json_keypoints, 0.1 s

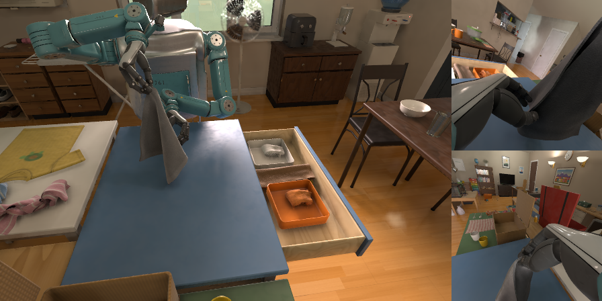R 551 -91 487, 46 34 -82, 60 -80 0, 0, tips 13 39 124, 21 48 125, 4 48 126. L 515 -49 263, 76 -52 -38, -57 -82 0, 23, tips 15 -28 124, 21 -66 125, 4 -66 125. Base. Camera 1242 -78 785, -74 24 -63, 31 95 1
{"right": {"points": [496.3, -131.7, 585.6, 545.2, -82.7, 487.1, 557.1, -98.8, 487.1], "thumb": [13.1, 38.8, 124.3], "index": [21.4, 48.1, 125.0], "middle": [3.9, 47.8, 125.6]}, "left": {"points": [423.1, 14.4, 308.0, 502.5, -66.1, 262.5, 526.8, -30.9, 262.6], "thumb": [15.5, -27.9, 124.4], "index": [21.0, -65.6, 125.1], "middle": [4.3, -65.7, 125.1]}, "base": [0.0, 0.0, 0.000]}

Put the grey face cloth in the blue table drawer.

{"right": {"points": [496.2, -131.7, 585.7, 545.2, -82.7, 487.2, 557.1, -98.8, 487.2], "thumb": [20.2, 77.8, 102.0], "index": [17.9, 22.9, 110.8], "middle": [5.5, 33.4, 116.7]}, "left": {"points": [423.1, 14.5, 308.0, 505.2, -62.2, 262.5, 524.2, -34.6, 262.6], "thumb": [15.5, -32.9, 124.4], "index": [21.0, -61.6, 125.1], "middle": [4.3, -60.7, 125.1]}, "base": [0.0, -0.1, 0.000]}
